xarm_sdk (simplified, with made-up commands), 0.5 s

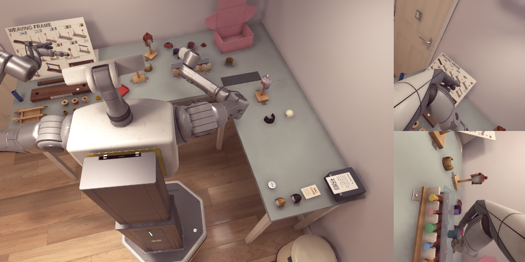R 769 -252 888, 54 -45 -71, 67 75 4, 10, tips 16 33 134, 17 69 135, 7 48 68, -11 47 60. L 542 339 1198, 66 -62 -43, -63 -76 14, 104, tips 9 10 133, 25 -112 135, 6 -113 135, -11 -113 131. Base. Camera -411 -188 1954, 53 -4 -85, -9 -100 -1
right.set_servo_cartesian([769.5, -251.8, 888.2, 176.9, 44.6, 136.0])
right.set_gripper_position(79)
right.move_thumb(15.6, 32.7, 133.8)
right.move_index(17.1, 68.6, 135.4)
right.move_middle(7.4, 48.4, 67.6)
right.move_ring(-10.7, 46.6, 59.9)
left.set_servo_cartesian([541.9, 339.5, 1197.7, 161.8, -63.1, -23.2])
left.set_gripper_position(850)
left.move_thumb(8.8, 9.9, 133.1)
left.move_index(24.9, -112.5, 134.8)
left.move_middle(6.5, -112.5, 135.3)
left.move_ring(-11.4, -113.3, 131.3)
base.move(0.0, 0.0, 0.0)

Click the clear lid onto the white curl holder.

right.set_servo_cartesian([770.6, -250.6, 878.7, 177.0, 44.6, 135.7])
right.set_gripper_position(0)
right.move_thumb(16.2, 43.9, 130.6)
right.move_index(18.6, 57.1, 132.2)
right.move_middle(7.4, 47.9, 67.9)
right.move_ring(-10.6, 46.2, 60.3)
left.set_servo_cartesian([541.8, 339.4, 1197.8, 161.9, -63.1, -23.3])
base.move(-0.1, 0.0, 0.0)
